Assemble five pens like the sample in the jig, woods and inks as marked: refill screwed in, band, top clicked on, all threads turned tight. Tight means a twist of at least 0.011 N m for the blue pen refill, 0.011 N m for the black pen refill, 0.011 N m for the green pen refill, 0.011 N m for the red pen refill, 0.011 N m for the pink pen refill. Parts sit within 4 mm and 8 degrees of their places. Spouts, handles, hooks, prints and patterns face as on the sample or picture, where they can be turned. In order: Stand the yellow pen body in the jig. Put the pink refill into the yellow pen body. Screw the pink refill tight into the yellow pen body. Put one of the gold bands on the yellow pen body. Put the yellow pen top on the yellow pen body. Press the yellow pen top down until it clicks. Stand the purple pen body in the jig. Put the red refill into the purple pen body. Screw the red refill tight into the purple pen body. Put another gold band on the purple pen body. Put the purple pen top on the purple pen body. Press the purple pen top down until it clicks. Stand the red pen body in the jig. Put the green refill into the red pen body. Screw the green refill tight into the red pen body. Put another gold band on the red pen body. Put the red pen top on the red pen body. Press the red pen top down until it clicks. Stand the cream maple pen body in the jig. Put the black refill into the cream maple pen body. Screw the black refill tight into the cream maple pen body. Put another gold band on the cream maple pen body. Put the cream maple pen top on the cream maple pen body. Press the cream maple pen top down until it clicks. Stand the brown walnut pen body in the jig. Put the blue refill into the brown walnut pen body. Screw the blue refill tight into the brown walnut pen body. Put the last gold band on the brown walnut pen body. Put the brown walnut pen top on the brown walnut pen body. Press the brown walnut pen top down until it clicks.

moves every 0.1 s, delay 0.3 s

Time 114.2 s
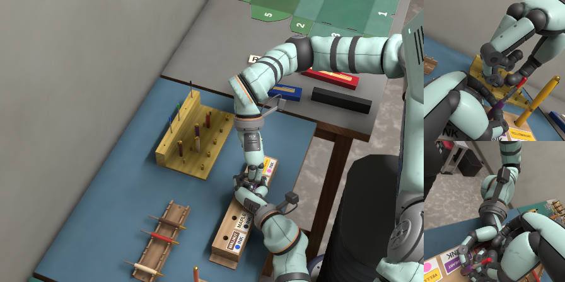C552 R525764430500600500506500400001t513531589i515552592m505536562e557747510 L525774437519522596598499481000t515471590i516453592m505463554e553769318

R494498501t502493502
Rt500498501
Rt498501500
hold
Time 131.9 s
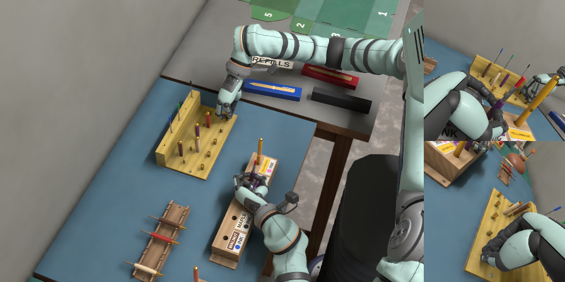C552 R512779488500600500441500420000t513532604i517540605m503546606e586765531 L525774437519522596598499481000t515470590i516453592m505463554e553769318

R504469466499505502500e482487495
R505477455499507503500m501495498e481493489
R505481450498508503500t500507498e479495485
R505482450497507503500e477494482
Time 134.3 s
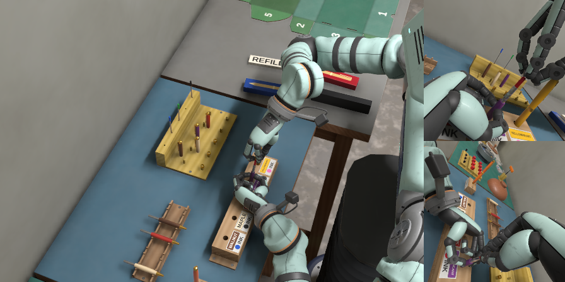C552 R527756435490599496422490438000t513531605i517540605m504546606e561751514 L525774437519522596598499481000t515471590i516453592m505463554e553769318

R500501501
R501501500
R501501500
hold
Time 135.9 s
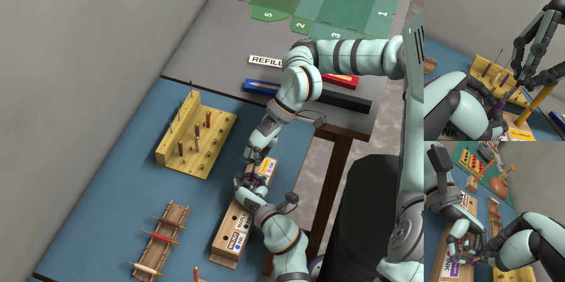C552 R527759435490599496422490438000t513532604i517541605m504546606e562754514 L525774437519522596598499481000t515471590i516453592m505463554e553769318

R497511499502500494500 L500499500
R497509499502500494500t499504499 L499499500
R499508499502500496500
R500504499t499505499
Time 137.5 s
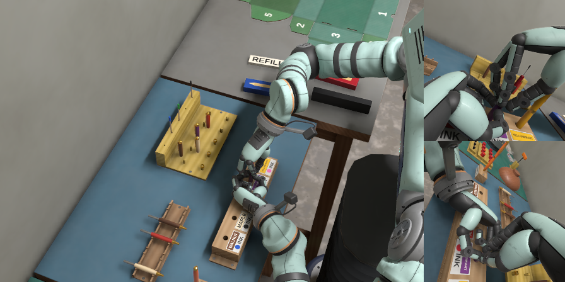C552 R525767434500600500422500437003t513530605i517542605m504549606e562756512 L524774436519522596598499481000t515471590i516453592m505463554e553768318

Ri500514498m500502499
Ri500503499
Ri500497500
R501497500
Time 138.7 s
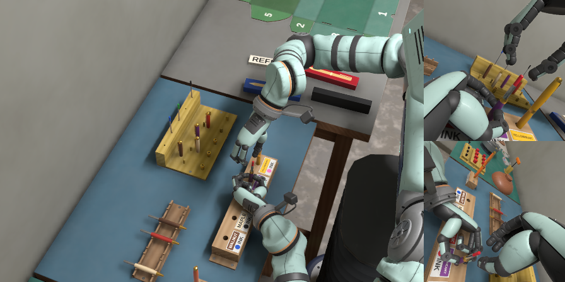C552 R521754436500600501423500436019t513524605i517555605m504555605e558747512 L524774436519522596598499481000t515471590i516453592m505463554e553768318

R474508549500462501500e502502503
R476508547500462501500e495492497
R477511544500465501500
R478515538501470501500
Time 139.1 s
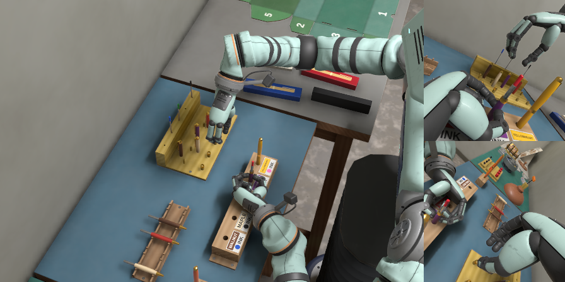C552 R506756454501600500456500410019t513524605i517555605m504555605e561751515 L524774436519522596598499481000t515471590i516453592m505463554e553768318

R484518524502481501500
R491518511502492501500
R497511503
hold
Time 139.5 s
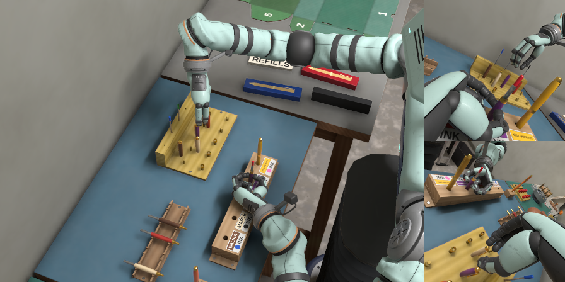C552 R495763472500600499503499400019t513524605i517555605m504555605e557745513 L524774436519522596598499481000t515471590i516453592m505463554e553768318

R501498500
hold
R501499500
R501504500
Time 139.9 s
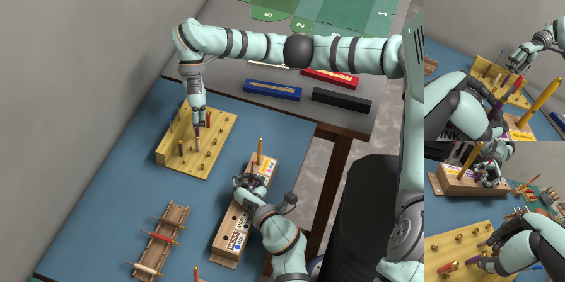C552 R493767473500600500507500400019t513524605i517555605m504555605e556745510 L524774436519522596598499481000t515471590i516453592m505463554e553768318

R501508500
R501510500
R501511500
R501511500
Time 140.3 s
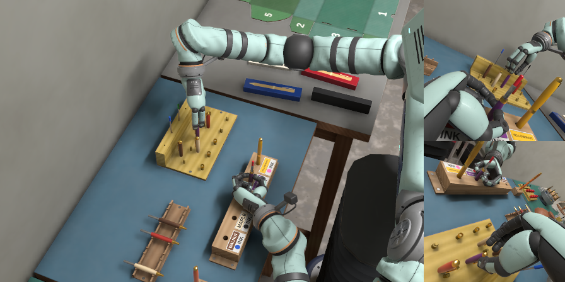C552 R493769473500600500507500400019t513524605i517555605m504555605e556746510 L524774436519522596598499481000t515471590i516453592m505463554e553768318

R502509500
R502504500
hold
R501499500
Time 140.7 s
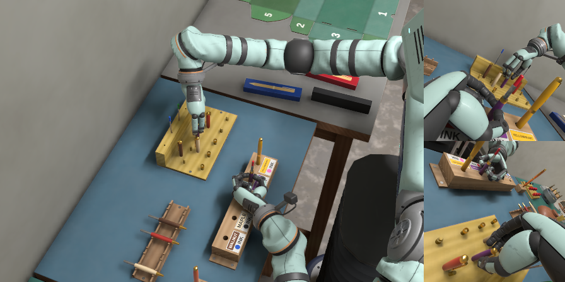C552 R493774473500600500507500400019t513524605i517555605m504555605e557749509 L524774436519522596598499481000t515471590i516453592m505463554e553768318

hold
Rt499503500i500498500m500497500
Rt499506500i500496500m500495500
hold
Rt500506500i501496500m500495500
Rt500505500i501496500m500495500
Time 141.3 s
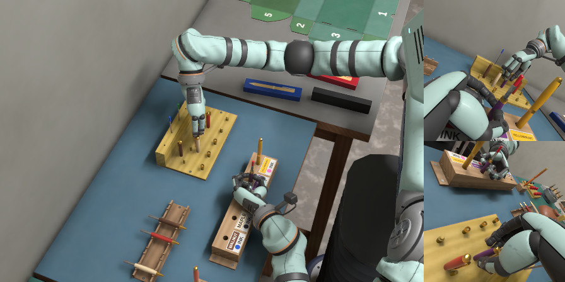C552 R493775473500600500507500400018t513524605i517555605m504555605e557750509 L524774436519522596598499481000t515471590i516453592m505463554e553768318

Rt500505500i500496500m500495500
Rt500501499i500496500m500500499
Ri500495500m500501499
Ri500495500
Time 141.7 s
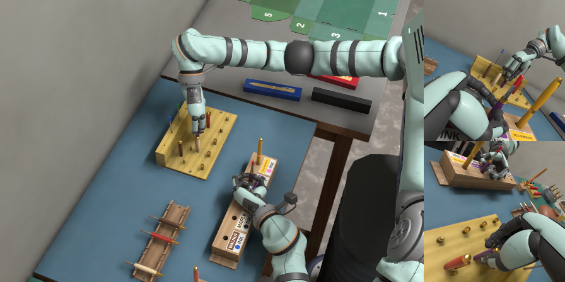C552 R493775473500600500507500400006t513531605i518550605m504549606e557750509 L524774436519522596598499481000t515471590i516453592m505463554e553768318

Rt500502500i500499500m500499500
Rt501506499i499499499m500498500
hold
Rt501506498i500498499m500498499
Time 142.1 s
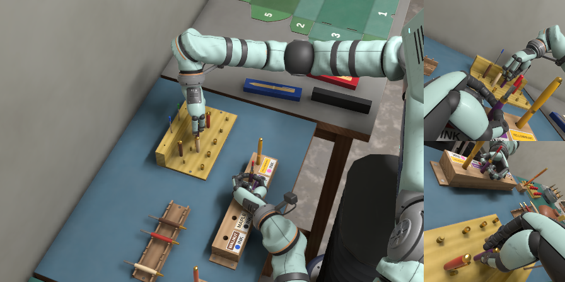C552 R493775473500600500507500400005t513530604i518546606m504549605e557750509 L524774436519522596598499481000t515471590i516453592m505463554e553768318

Rm500497499
hold
Rt500504499
hold
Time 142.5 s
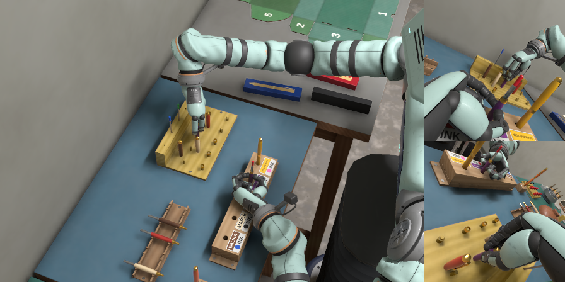C552 R493775473500600500507500400003t513532605i517546605m504549606e557750509 L524774436519522596598499481000t515471590i516453592m505463554e553768318

R502497500
R502491500
R501483500
R501472500
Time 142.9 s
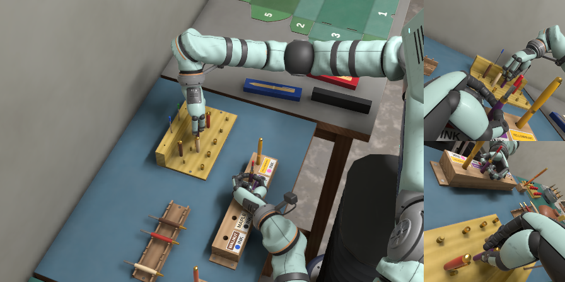C552 R493775473500600500507500400002t513532604i518546605m504549606e557750509 L524774436519522596598499481000t515471590i516453592m505463554e553768318

R502463499500502500500
R507460491500510500500
R512462481499519500500e504497509
R517470473499528500500e507505510 Lt500495498
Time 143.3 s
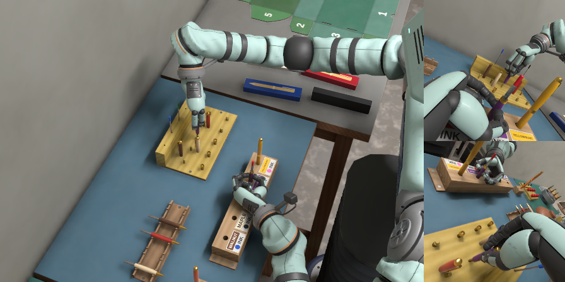C552 R493768473500600500507500400002t513532605i518546605m504549606e556746510 L524774436519522596598499481000t515471590i516453592m505463554e553768318

R520478467500533500500i499497499e508507510
R521482465499535500500t499506498m500497498e506503508
R521483465499536500500m500496498e501495505
R521483465499536500500e496486501
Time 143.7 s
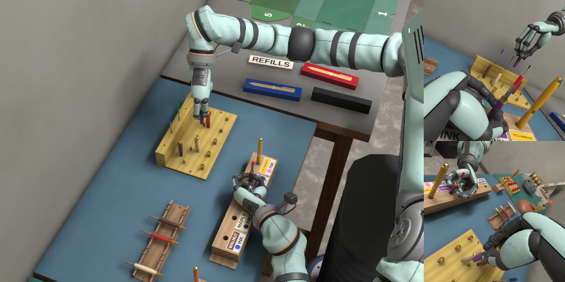C552 R497753466500600501479501402002t513532605i518546605m504549606e558743515 L524774436519522596598499481000t515471590i516453592m505463554e553768318

R521483465499535500500t500506498e491476496
R523485467499535500500e488467492
R526489470499535499500e486461487
R529495476498533499500
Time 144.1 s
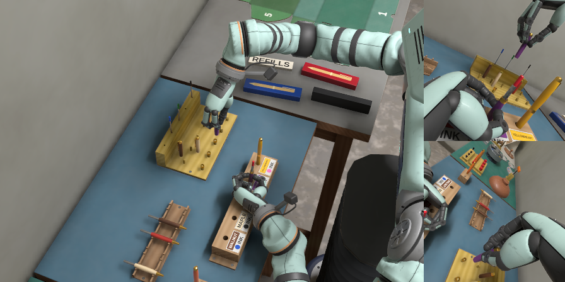C552 R506745450499600501431500427002t513533604i517545605m503549605e558740517 L524774436519522596598499481000t515471590i516453592m505463554e553768318

R529500483498530500500
R523503490499523500500
R517505494500515500500
R509503497499508500500
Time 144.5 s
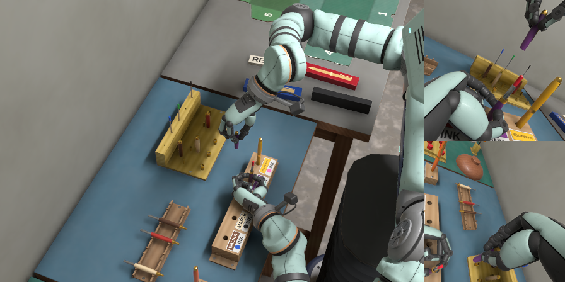C552 R517742437500600501404500471002t513533604i517545605m503549605e553723513 L524774436519522596598499481000t515471590i516453592m505463554e553768318

R503500500
R501499501500500499500
hold
hold
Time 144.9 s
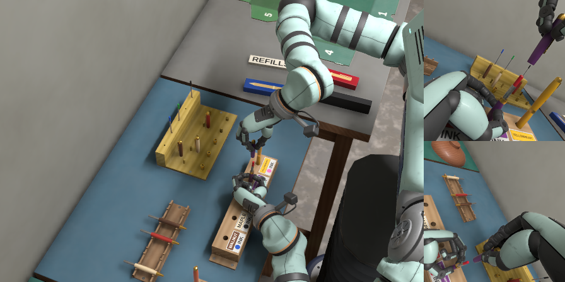C552 R525744434499600500400499496002t513533604i517545605m503549605e551712509 L524774436519522596598499481000t515471590i516453592m505463554e553768318

R502501501498499501500
R503505501496498502500
R503506502496497502500
R503506502497498501500
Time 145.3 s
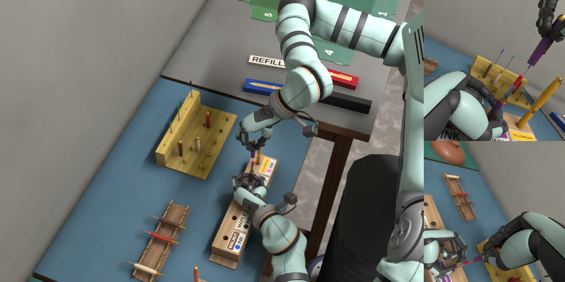C552 R524744434500600500400500496002t513533604i517545605m503549605e551712509 L524774436519522596598499481000t515471590i516453592m505463554e553768318

R503503501498499501500e501514504
hold
Rt499505498
hold
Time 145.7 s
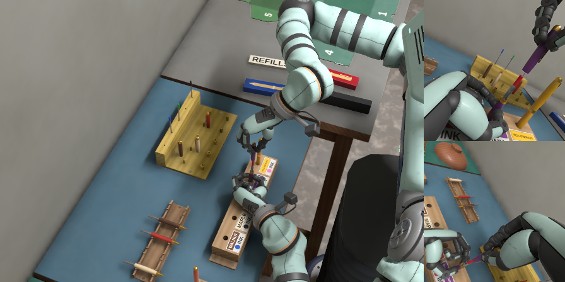C552 R525747434498600495400498493002t513533604i517545605m503549605e552718511 L524774436519522596598499481000t515471590i516453592m505463554e553768318

R501499501
R501500501
R500502500501500500500
R500503500t499504499i500499499
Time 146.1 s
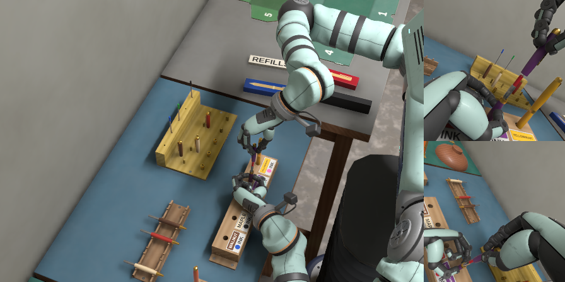C552 R525747434497600494400497493002t513533604i517545605m503548605e552719512 L524774436519522596598499481000t515471590i516453592m505463554e553768318

R501502500
Rm500497499
hold
hold
